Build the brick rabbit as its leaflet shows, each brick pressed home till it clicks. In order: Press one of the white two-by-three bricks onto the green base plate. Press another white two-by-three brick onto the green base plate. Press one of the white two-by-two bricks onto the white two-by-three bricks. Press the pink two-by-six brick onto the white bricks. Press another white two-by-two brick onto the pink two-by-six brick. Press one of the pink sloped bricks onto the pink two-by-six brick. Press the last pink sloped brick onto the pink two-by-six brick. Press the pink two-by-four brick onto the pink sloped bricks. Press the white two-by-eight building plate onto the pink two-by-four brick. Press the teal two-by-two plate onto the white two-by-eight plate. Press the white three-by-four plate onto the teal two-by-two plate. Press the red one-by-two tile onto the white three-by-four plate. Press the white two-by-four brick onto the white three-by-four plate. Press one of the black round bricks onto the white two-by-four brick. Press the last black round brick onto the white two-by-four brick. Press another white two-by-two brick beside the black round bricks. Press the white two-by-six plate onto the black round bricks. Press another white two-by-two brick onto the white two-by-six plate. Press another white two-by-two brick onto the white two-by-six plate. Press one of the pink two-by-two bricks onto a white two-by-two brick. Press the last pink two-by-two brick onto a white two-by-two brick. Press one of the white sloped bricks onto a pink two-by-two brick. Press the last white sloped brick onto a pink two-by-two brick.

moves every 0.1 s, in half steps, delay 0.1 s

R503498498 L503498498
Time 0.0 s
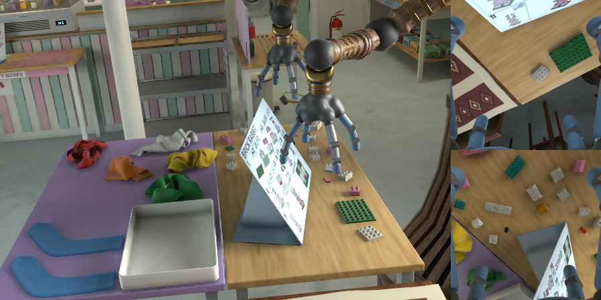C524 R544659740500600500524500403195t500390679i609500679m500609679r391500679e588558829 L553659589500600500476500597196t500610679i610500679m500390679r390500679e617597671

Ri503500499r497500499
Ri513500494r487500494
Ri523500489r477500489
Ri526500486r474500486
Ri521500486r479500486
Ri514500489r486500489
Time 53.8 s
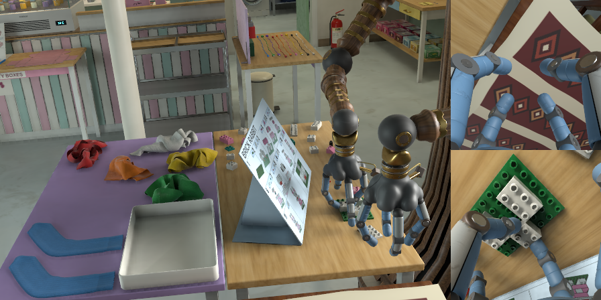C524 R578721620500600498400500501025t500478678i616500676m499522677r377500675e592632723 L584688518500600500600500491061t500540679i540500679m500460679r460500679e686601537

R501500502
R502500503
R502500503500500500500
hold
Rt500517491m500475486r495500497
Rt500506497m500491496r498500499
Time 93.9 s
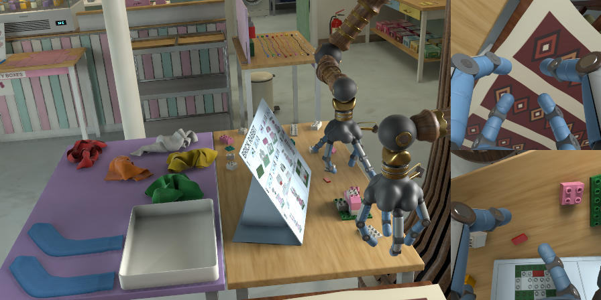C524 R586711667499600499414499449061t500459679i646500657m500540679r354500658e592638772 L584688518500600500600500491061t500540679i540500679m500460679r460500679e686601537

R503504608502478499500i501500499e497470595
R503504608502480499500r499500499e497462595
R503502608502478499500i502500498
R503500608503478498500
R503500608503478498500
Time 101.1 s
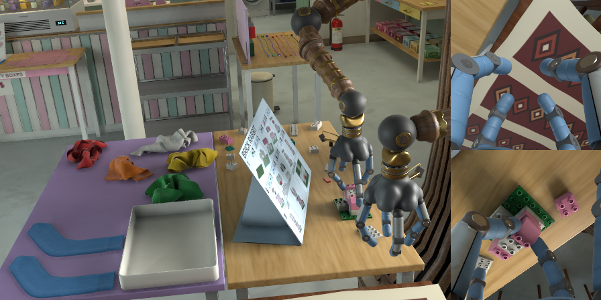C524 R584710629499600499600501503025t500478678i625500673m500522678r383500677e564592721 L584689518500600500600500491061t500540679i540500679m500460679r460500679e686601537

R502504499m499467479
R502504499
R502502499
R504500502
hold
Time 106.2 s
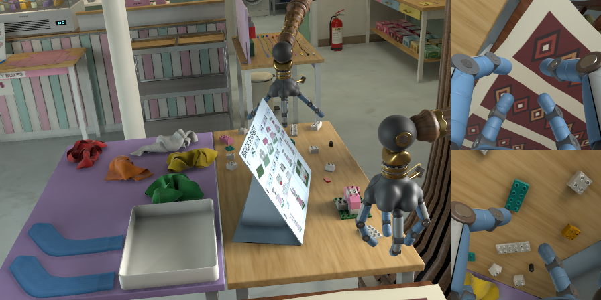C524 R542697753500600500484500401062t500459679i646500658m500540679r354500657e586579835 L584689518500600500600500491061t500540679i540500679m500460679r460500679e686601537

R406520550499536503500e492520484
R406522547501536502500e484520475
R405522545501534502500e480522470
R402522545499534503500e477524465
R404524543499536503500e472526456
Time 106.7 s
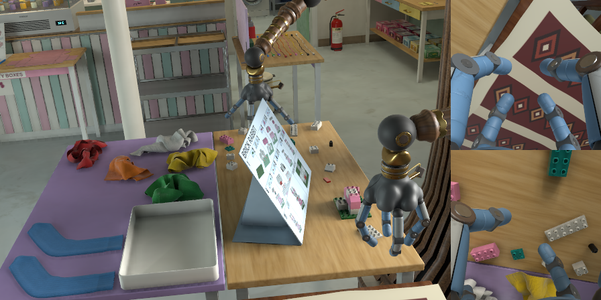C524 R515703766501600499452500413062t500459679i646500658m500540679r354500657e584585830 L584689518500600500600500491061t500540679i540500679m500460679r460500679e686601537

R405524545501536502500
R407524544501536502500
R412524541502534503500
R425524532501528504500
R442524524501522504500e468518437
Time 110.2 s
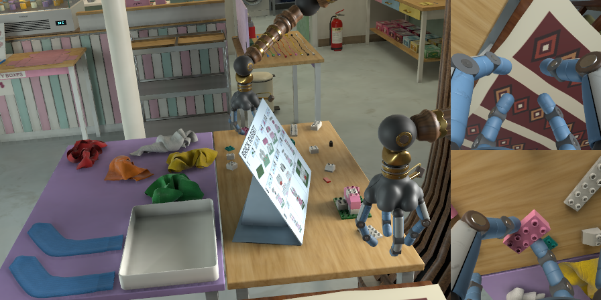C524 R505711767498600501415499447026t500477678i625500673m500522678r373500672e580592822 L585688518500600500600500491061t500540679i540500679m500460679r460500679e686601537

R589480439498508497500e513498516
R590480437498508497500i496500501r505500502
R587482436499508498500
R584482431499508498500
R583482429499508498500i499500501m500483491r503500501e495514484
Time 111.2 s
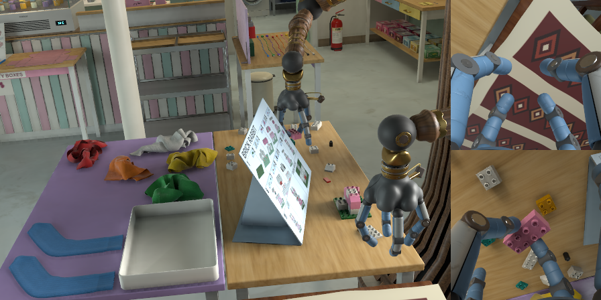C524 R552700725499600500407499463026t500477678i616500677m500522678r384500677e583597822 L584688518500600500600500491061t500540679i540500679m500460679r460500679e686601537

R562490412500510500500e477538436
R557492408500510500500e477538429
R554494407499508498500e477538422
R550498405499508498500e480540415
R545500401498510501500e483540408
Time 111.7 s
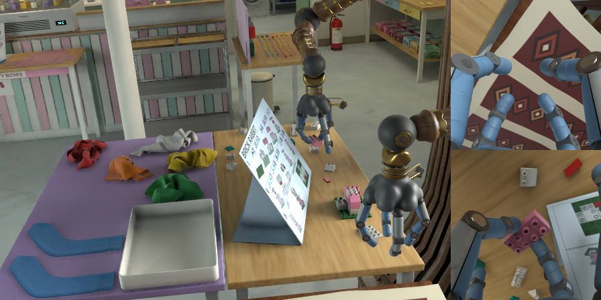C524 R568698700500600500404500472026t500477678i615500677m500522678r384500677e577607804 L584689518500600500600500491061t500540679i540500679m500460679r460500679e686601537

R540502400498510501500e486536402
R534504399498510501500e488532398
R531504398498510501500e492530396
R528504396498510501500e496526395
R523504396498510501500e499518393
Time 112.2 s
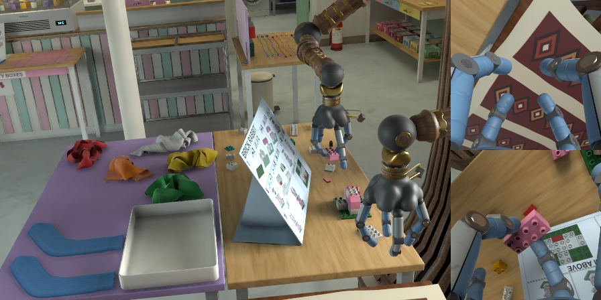C524 R577699674500600501402500481026t500477678i615500677m500522678r384500677e573617777 L584689518500600500600500491061t500540679i540500679m500460679r460500679e686601537

R522504395497508499500e502512394
R519502394497508499500e504508392
R518500395498510501500e508502392
R516500396497510502500e510496395
R514502398497508502500e514492398
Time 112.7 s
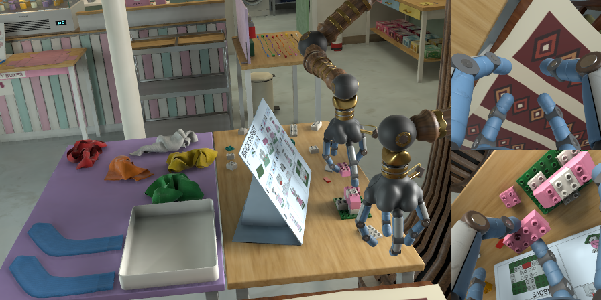C524 R583700641501600502400501491026t500477678i615500677m500522678r384500677e573620746 L584688518500600500600500491061t500540679i540500679m500460679r460500679e686601537

R511506411497506502500e516492408
R506512429497506502500e518494426
R502516456e516498451
R500514478497502502500e510500475
R499510496
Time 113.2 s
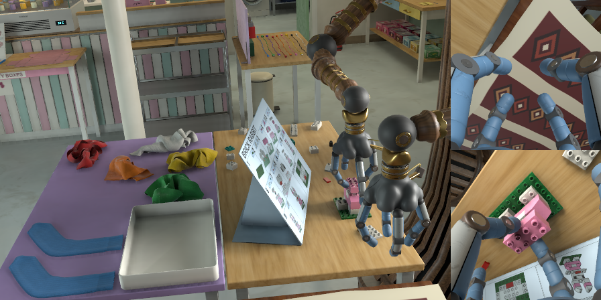C524 R585704621500600502400500497026t500477678i615500677m500522678r384500677e578618724 L584689518500600500600500491061t500540679i540500679m500460679r460500679e686601537

hold
R499498503
hold
hold
hold
R501498509
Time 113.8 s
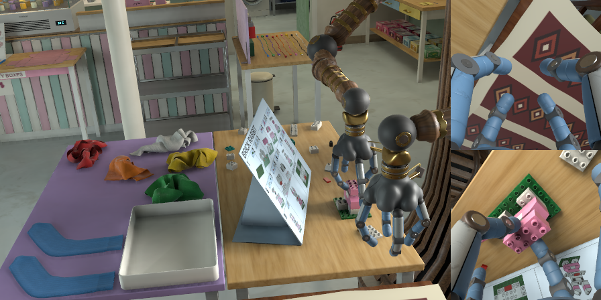C524 R585705620499600500400499497026t500477678i615500677m500522678r384500677e578619724 L584689518500600500600500491061t500540679i540500679m500460679r460500679e686601537

R500498514499502498500
R500500514
R502502511
R502504506
R499506503
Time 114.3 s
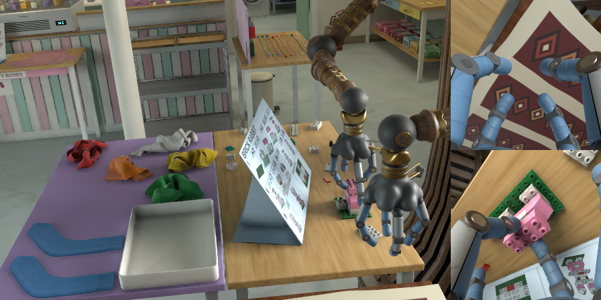C524 R584705623500600500400500498026t500477678i615500677m500522678r384500677e578620726 L584688518500600500600500491061t500540679i540500679m500460679r460500679e686601537

R503504501
R506502501
hold
R503500505
hold
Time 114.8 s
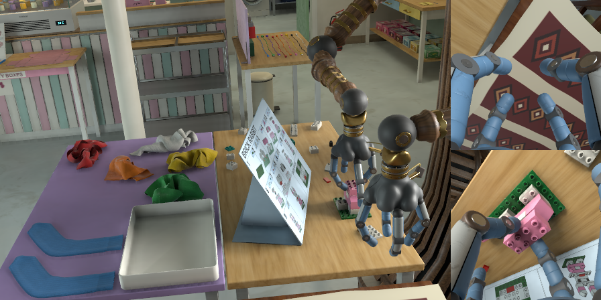C524 R584706623500600500400500498026t500477678i615500677m500522678r384500677e579620726 L584689518500600500600500491061t500540679i540500679m500460679r460500679e686601537

R501502502
hold
R501502502
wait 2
R501508502t500520488i503500498m500473484r497500499
R501514502t500529480m500460471
R501518502t500530479i502500499m500458469r499500499
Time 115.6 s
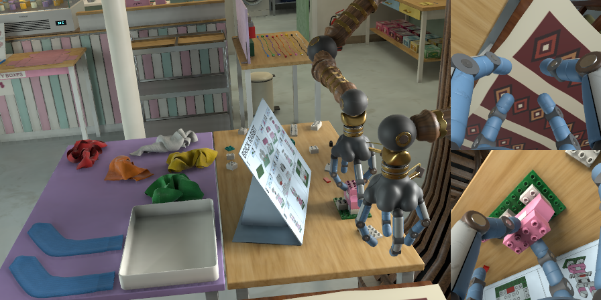C524 R584707623500600500400500498025t500477678i616500677m500522678r384500677e579621726 L584688518500600500600500491061t500540679i540500679m500460679r460500679e686601537

R499522503i499500500r501500500
R499524503t500529481i498500501r502500501
R499524503t500528482m500457468
hold
R499520503
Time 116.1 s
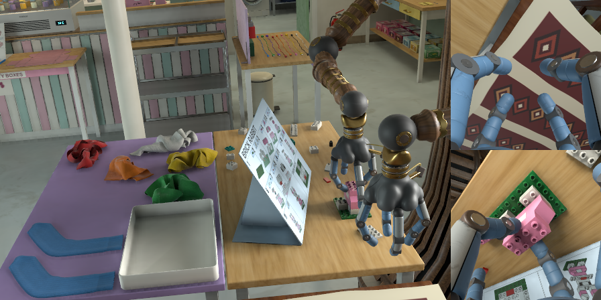C524 R585708623500600500400500498024t500478677i616500676m500521677r383500676e579621726 L585688519500600500600500491061t500540679i540500679m500460679r460500679e686601537

R501508502
R501498502e497494495
R501496502
hold
hold
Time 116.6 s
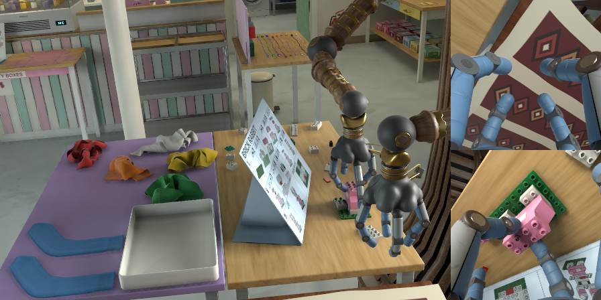C524 R584708623500600500400500498024t500477677i616500677m500521678r384500677e579621726 L584689518500600500600500491061t500540679i540500679m500460679r460500679e686601537

hold
R502498503
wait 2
Rt500521488i501500500m500469480r499500499
Rt500501500i509500496m500489495r491500495
Rt500457509i519500489m500538509r483500491
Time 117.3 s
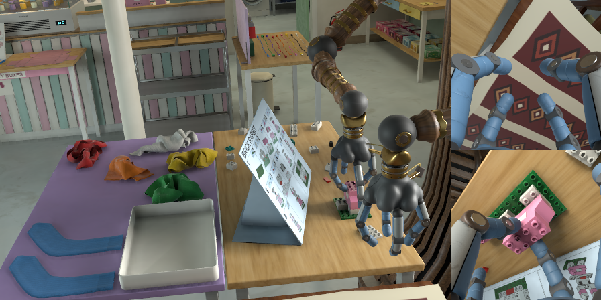C524 R584708623500600500400500498024t500477677i616500677m500521678r384500677e579621726 L584688518500600500600500491061t500540679i540500679m500460679r460500679e686601537

Rt500426505i520500488m500568507r477500486
Rt500430501i518500487m500579502r481500487
Rt500458495i514500489m500550496r486500489
Rt500480494m500530492
hold
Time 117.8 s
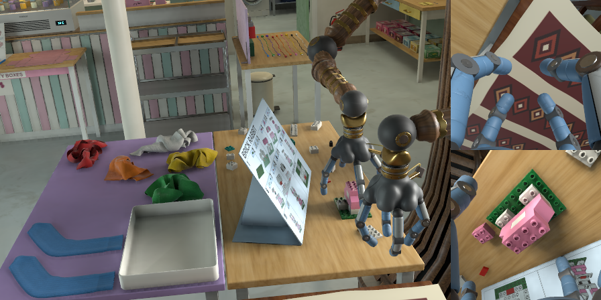C524 R584708623500600500400500498175t500400683i641500661m500595684r358500661e579620726 L584688518500600500600500491061t500540679i540500679m500460679r460500679e686601537

Rt500494497
hold
Rt500499500
R501490509t500514500m500494500
R502476518m500488500
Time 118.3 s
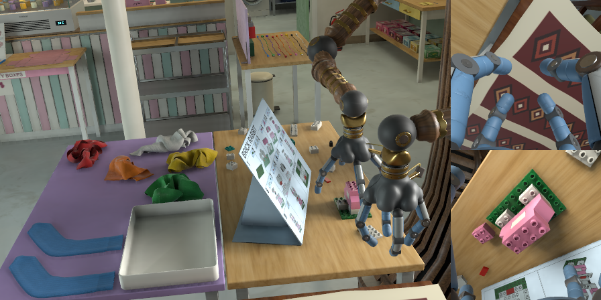C524 R584708623500600500400500498195t500390679i646500657m500609679r354500658e579620726 L584688518500600500600500491061t500540679i540500679m500460679r460500679e686601537

R500472543m500489500
R499478575t500506500m500489500e483504566
R497488598500498500500t500505500m500489500e485506586
R495496606t500505500m500489500e493510595
R495504609t500505500m500489500e500512598
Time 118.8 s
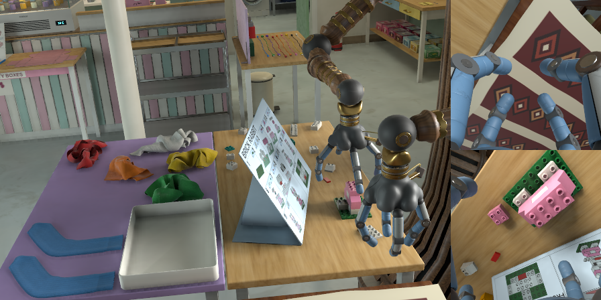C524 R584702637500600499400500497165t500407679i646500657m500592679r354500658e575622742 L584688518500600500600500491061t500540679i540500679m500460679r460500679e686601537

R494508611t500507500m500489500e502508599
R493508610502498499500t500507500m500489500e504502598
R493508610t500508500m500489500e506496597
R491508611t500508500m500489500e510490596
R489506612503498501500t500508500m500488500e512486595
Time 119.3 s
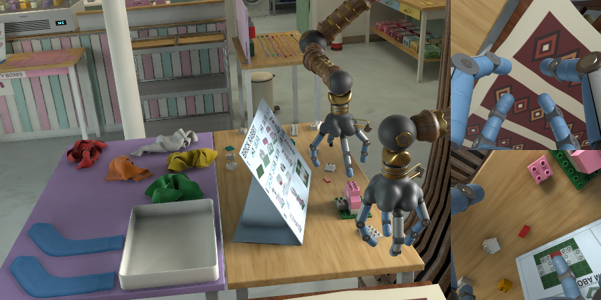C524 R582704667500600498400500496138t500417679i646500657m500575679r354500658e577624772 L584689518500600500600500491061t500540679i540500679m500460679r460500679e686601537

R488506610t500508500m500488500e514480594
R486508610t500508500m500488500e517476592
R486508610503498498500t500508500m500488500e521472591
R486508610t500511500m500487500e523468590
R485508608t500512500m500487499e525464589
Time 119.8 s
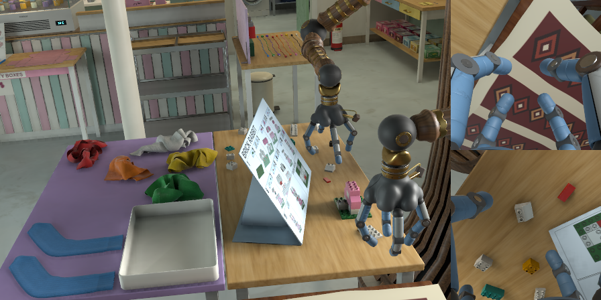C524 R578706697500600499400499495108t500430679i646500657m500558679r354500658e583618801 L584688518500600500600500491061t500540679i540500679m500460679r460500679e686601537

R483508609t500512500m500487493e529462584
R482508607502498499500t500512500m500487489e532460582
R482510607t500512500m500489486e533458576
R481510606500498500500t500513495m500490490e535458572
R480510604t500513490m500496495e537458567
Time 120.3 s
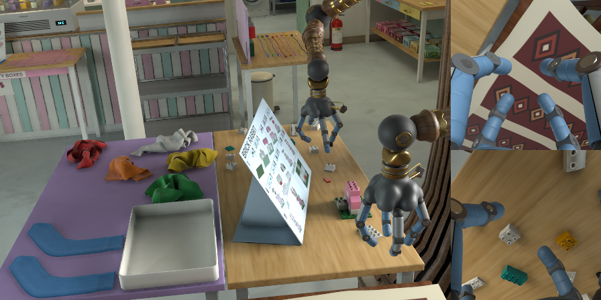C524 R573709727500600500400500493068t500449679i646500657m500537668r354500658e592607825 L584688518500600500600500491061t500540679i540500679m500460679r460500679e686601537

R479510607t500511487m500497498e537456560
R477510608502498499500t500511489
R478510605t500507498i499500501m500494497r501500501
R478510605t500506501i494500505m500484491r506500505
R478510605501498502500t500496502i500500501m500500501r499500500e535458542
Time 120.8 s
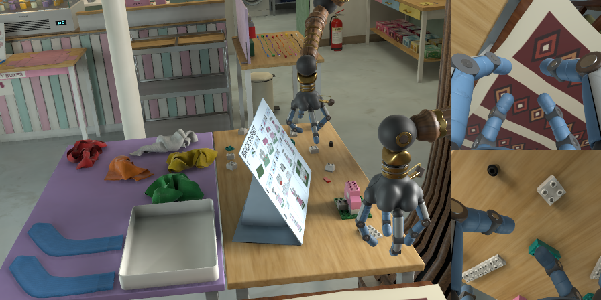C524 R567712756500600500400500491043t500468665i646500657m500530662r354500658e603595842 L584688518500600500600500491061t500540679i540500679m500460679r460500679e686601537

R476510606t500499496m500505503e528456536
R477510604t500500496i503500497e528462532
R477512601500498500500t500505496i498500502m500494496r502500502e527470527
R480512590t500500499i501500499m500501500r499500500e522478519
R483514573t500500501m500502501e515486512
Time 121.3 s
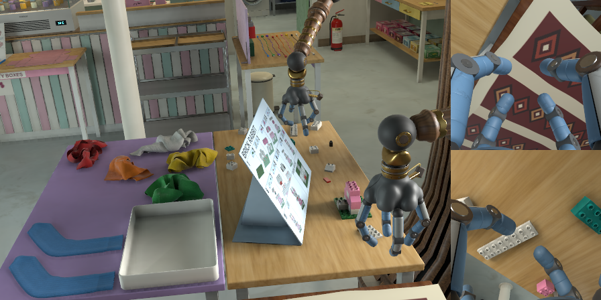C524 R560715785500600500401500490039t500469663i645500658m500528662r355500658e613585852 L584689518500600500600500491061t500540679i540500679m500460679r460500679e686601537

R490514550t500499501e513500506
R494514528e516516502
R498510511e512518500
hold
R503500501
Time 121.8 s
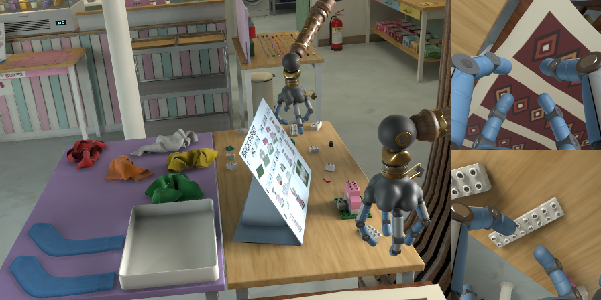C524 R557719797500600500401500489041t500469663i646500657m500530662r355500658e617585854 L584688519500600500600500491061t500540679i540500679m500460679r460500679e686601537

R503500501
hold
R504508502
R504522502
R504532502
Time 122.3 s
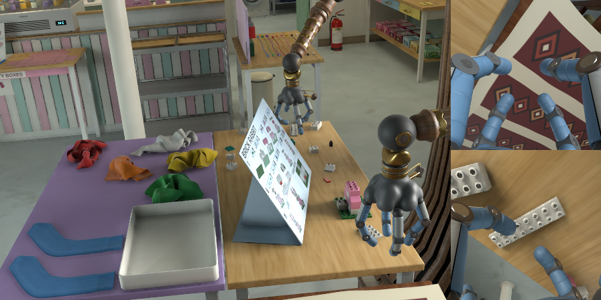C524 R557719797500600500401500490041t500469663i646500657m500530662r355500658e618586854 L584688518500600500600500491061t500540679i540500679m500460679r460500679e686601537

R504536502e505534490
R501530502e515540490
R501522502e518540491
R501510502e511524495
R503504501
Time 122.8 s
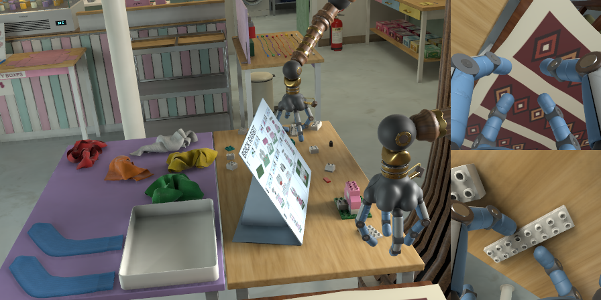C524 R558728797500600500401500490041t500469663i646500657m500530662r355500658e621595852 L584688518500600500600500491061t500540679i540500679m500460679r460500679e686601537

hold
hold
R502502499t500503500m500497500
Rt500505500m500496500
hold
Rt500504501m500496501
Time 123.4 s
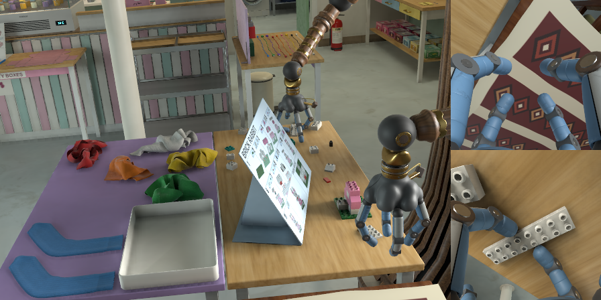C524 R558729797500600500401500490038t500471662i646500657m500529662r355500658e621596852 L584688518500600500600500491061t500540679i540500679m500460679r460500679e686601537

Rt500504501m500496501
Rt500504501m500496501
Rt500500499m500499499
R503502501t500502498i496500503m500495497r501500501
R503498501i495500505m500495496r504500503
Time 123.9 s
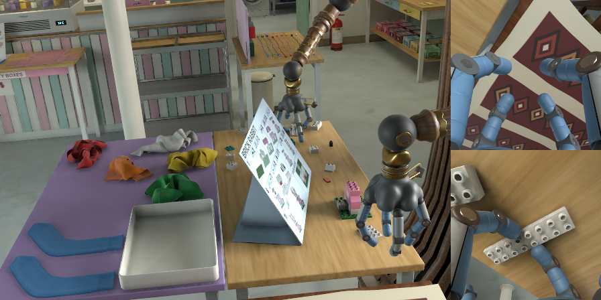C524 R558728797500600500401500490028t500477663i646500657m500525663r355500658e621596852 L584688518500600500600500491061t500540679i540500679m500460679r460500679e686601537

R503492501t500503498i494500505m500495497r505500504
R501484494t500504498i492500506m500495497r505500504
R502476482i492500506m500495498r508500506
R506468451t500504498i492500506r508500506
R508464421500502500500t500505497i492500505m500493496r508500506
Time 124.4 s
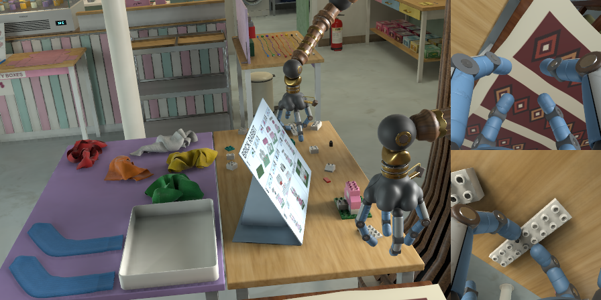C524 R558725795500600500401500490025t500478662i636500665m500523662r362500664e621595852 L584688519500600500600500491061t500540679i540500679m500460679r460500679e686601537

R509466404i492500505m500492496r508500505e462512475
R512472397t500506497i492500505m500491495r508500505e455518467
R512478394500502500500i492500505r507500504e456528462
R512480394t500506496i492500504r507500504e455534457
R515480395499502498500i494500503m500490494r506500503e455534453
